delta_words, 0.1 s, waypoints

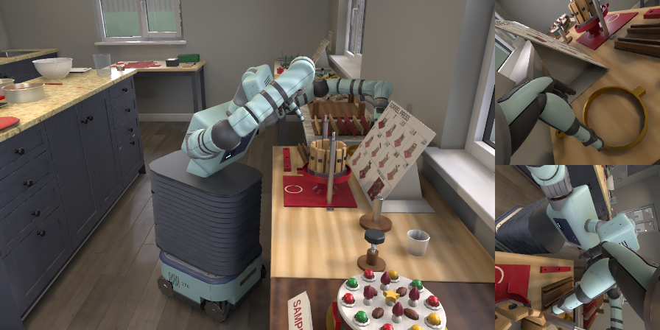R 139 355 1270, 32 91 28, -64 0 77, 60, tips 13 -10 103, 13 89 104, 5 37 63. L 535 536 1616, -17 98 1, 8 0 100, 61, tips 13 11 103, 13 -89 104, 5 -37 63. Base. Camera 629, -1 39 92, 100 2 0

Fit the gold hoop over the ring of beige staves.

R tipaway 0 close 2t500503501i500499500m500500500 L near 1 ccw 1 close 1t500500500i500501500m500501500 B500500500
